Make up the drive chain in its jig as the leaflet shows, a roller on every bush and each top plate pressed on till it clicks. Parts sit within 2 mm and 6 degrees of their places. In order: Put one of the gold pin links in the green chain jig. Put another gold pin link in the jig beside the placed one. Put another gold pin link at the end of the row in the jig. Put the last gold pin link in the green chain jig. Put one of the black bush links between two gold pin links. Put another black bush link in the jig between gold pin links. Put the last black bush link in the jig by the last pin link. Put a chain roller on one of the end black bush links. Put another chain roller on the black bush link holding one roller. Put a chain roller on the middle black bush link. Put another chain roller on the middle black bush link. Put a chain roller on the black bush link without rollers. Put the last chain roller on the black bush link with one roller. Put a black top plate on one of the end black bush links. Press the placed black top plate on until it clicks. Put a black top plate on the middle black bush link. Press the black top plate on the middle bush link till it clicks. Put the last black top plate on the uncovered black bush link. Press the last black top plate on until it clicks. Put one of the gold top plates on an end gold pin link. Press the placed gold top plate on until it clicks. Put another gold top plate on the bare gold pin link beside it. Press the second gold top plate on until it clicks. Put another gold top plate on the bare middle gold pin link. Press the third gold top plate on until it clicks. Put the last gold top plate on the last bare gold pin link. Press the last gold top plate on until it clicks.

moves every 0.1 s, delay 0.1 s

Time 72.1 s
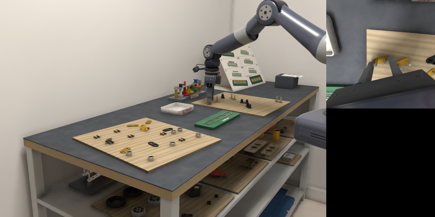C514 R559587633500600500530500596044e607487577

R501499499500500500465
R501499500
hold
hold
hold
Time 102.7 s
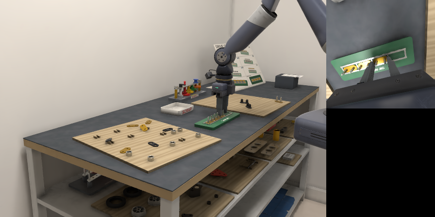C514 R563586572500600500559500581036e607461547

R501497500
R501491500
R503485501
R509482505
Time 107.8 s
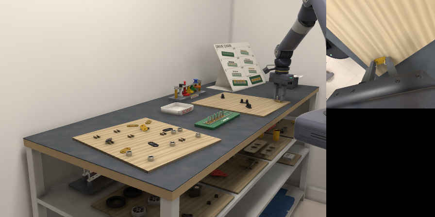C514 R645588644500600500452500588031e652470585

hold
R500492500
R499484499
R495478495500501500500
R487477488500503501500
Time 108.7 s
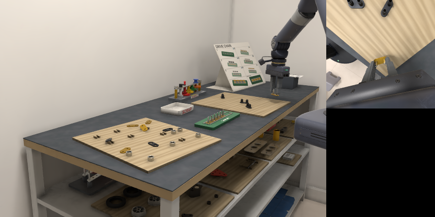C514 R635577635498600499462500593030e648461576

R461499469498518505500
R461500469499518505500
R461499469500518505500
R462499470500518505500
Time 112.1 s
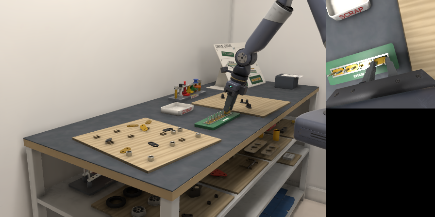C514 R570585582478596517558499581030e616455548

R501502500495500494500
R501501500491500488500
R500502500489500486500
R500502500490500487500
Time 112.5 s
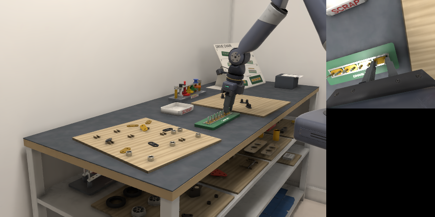C514 R570586582490599508558499581030e614457549

R501501500494500492500
R501500500
hold
hold
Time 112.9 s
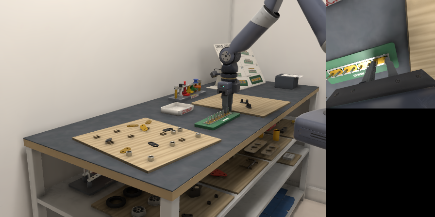C514 R570587582501600500558499581030e611461552

R501500500500500500510
R501500500500500500506
hold
hold
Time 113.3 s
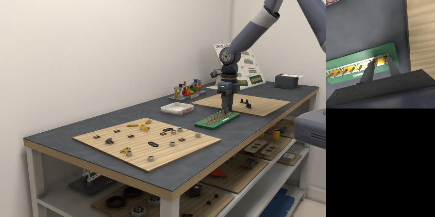C514 R570587582501600500558499581036e611461552

R501495500
R501488500
R503483502500501500500
R507482506500502500500
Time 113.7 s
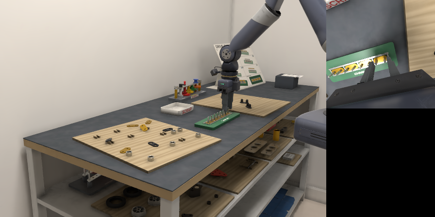C514 R570584582501600501558499581036e612459551

R513484513500506500495
R520490519500512500500
R524494523500517500500
R525497523500519500500
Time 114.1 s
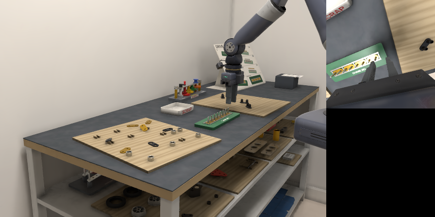C514 R576578589501600500568499573031e617456552

R524498523500519500500
R524499523500518500500
R524500523500518500500
R524500523500519500500
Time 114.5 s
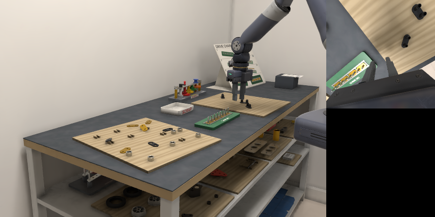C514 R586578599501600500586500551031e622456557

R523500523500519500500
R523502522500518501500
R523505522500517501500
R522508521501515500500
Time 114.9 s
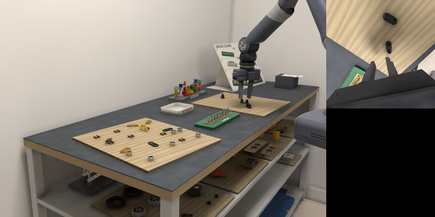C514 R595578610500600499597501525031e627457562

R518510517501511499500
R510510509500506500500
R504507503
hold
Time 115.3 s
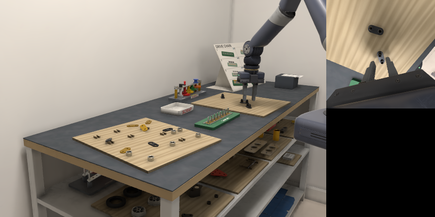C514 R601583616500600499599500511031e629461569

hold
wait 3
R500500499
hold
hold
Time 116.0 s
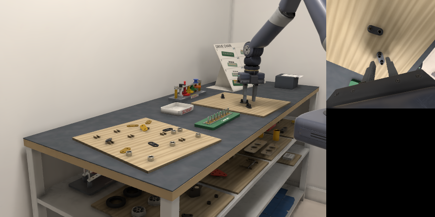C514 R601583616500600500599500511031e629461569

hold
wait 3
R501504500
R501510500
R501514500
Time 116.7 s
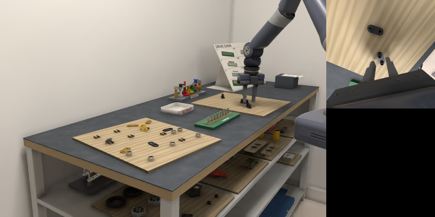C514 R601585616500600500599500511031e629462570

R501514500
R501510500
R501506499
R501503499
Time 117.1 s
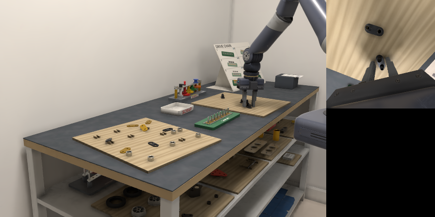C514 R601590616500600500599500511031e627464572

hold
R501500500500500500468
hold
hold
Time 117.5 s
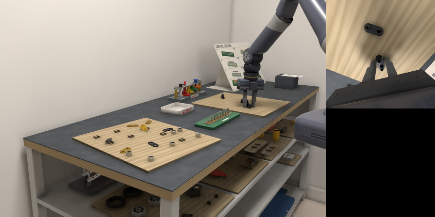C514 R601590616500600500599500511024e627465572

hold
hold
hold
R500493499
R500485499
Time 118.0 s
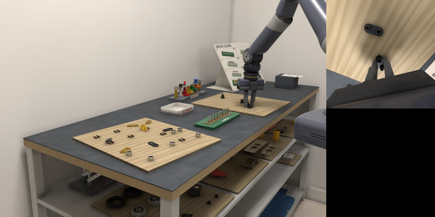C514 R601590616500600500599500511019e627465572

R497476495500501500500
R492471489500503500500
R481474478500507502500
R472483468500511503500
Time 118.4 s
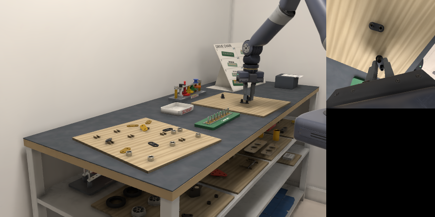C514 R598580613499600500600501507019e629459567

R467491463500514503500
R465496461500516504500
R465499460500516505500
R465500460500515505500
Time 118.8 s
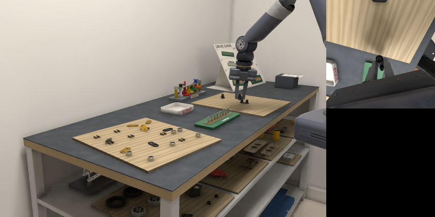C514 R583577594494600501598506483019e624454554

R466499461501515504500
R466499461501516504500
R465499461501516504500
R466499461501515504500
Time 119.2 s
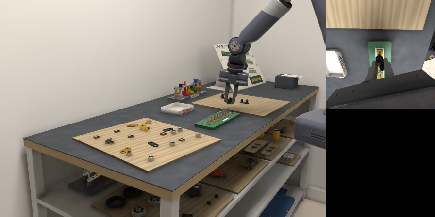C514 R570577579490599505592511463019e619453546

R466500461501515504500
R468501463501514503500
R474503470501509502500
R480505476500505502500
